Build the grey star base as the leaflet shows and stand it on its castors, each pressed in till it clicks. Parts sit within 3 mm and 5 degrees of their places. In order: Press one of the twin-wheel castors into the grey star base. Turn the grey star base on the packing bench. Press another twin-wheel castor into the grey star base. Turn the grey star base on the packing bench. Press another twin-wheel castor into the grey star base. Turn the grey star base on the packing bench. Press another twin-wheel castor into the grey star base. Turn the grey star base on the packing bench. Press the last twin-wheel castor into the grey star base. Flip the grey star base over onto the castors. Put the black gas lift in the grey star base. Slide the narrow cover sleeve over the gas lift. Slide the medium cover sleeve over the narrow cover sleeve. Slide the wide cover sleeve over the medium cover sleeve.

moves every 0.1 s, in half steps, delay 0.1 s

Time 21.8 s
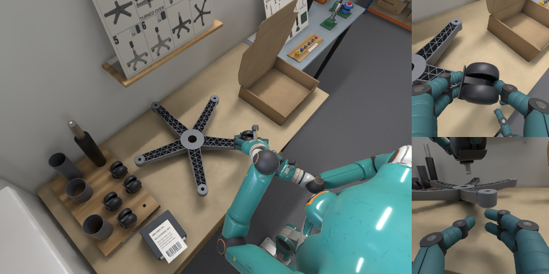C560 R567723358414507551551500586013t500484646i512514646m488514646e690715348 L551694364501569573600495504042t500528644i512468646m488469647e530707273

L538526520500508500500
L519524509500504500500e505506494
hold
hold
Lt500469488i500533489m500531489
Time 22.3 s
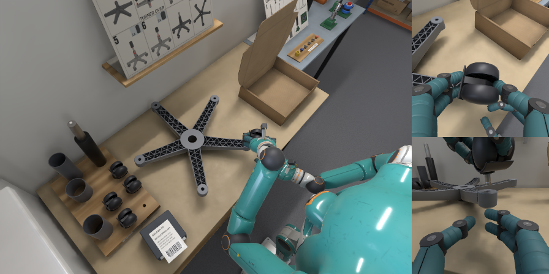C560 R567723357414507551551500586013t500484646i512514646m488514646e690715348 L559698368505569573600495498042t500528644i512468646m488469647e534708275

hold
R497504503 L498502501
R488512508497502499500 L497506503497500503500
R483516512497502497500 L495510506495500504500
R481516512498500494500 L495510506495500504500
R483516512 L497508503495500504500
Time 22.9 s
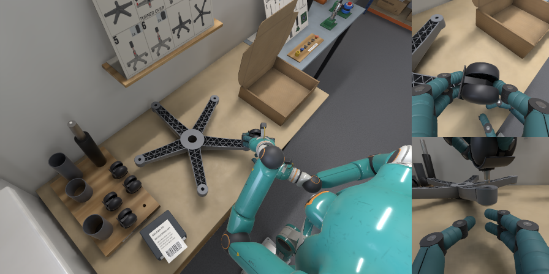C560 R564726360415510551552500586013t500484646i512514646m488514646e686716349 L558700369503571571600497498042t500528644i512468646m488469646e533708276

R483518512497500497500 L499506503
R479514513497500497500 L500508500
R476508516 L500510500
R474504517 L500512500
R474504517 L500516500
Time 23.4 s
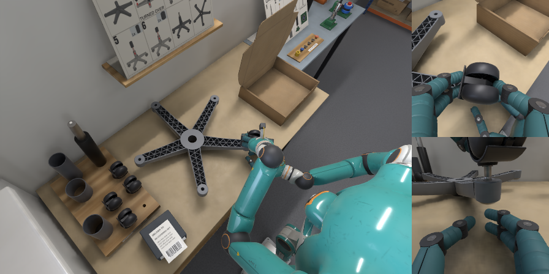C560 R559730363415512551552500586013t500484646i512514646m488514646e682717351 L558703369503572570600498498042t500528644i512468646m488469646e534708275

R479500513 L499518498
R491498505 L499520498
R498496501 L500522500
R500494500 L500526500
R500494500 L498530501500500500500
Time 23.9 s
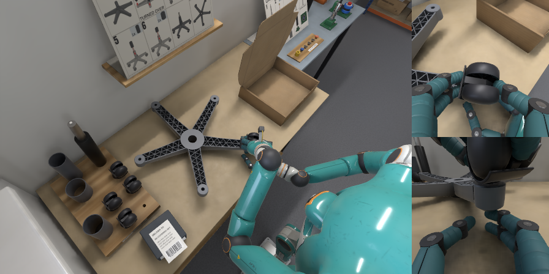C560 R555730365415513551552500586013t500484646i512514646m488514646e678718352 L558707369503571570600499498042t500528644i512469646m488469646e534710273

R500490500 L497538499
R498486501 L496540499t500466485i500529490m500529490
hold
R498486501 L494526500
R498494501 L494510500
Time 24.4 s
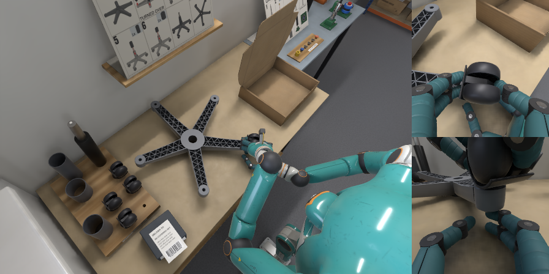C560 R556730365415513551552501586014t500484646i512516647m488514646e678718352 L559709369501570572600500498042t500529644i512470646m488470645e535712271

R507498496i500498499 L494498500e492492507
R521502487 L496492499
R538500480502500499500 L500490500
R551494474504500505500i500499500 L508492504499504498500
R554482477506500506500 L513490507502508499500
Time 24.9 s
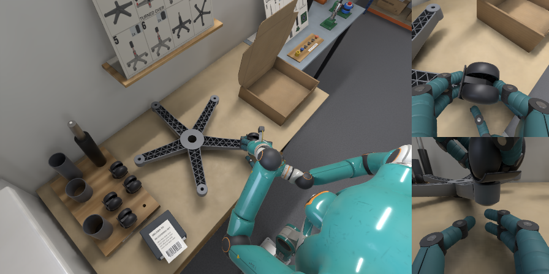C560 R561728362415510551551500586013t500484646i512514646m488514646e682717351 L558707369502572570600499498042t500528643i512468646m488469646e534710273

R552472486i500501500 L517490507502508499500
R538476494i500501500 L513492507
R518490498 L505496503500504500500t500468486i500531489
hold
hold
